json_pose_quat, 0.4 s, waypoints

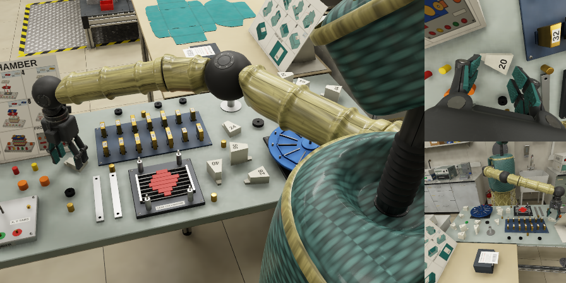R 878 275 48, 0 0 -100, -76 -65 0, 66. Base. Camera -159 391 899, 66 -39 -64, -51 -86 -1
{"arm": {"position": [0.878, 0.275, 0.048], "rotation": [0.003, 0.908, -0.420, 0.000], "gripper": 0.066}, "base": [0.000, 0.000, 0.000]}

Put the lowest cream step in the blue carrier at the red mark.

{"arm": {"position": [0.879, 0.274, 0.027], "rotation": [0.002, 0.911, -0.412, 0.000]}}
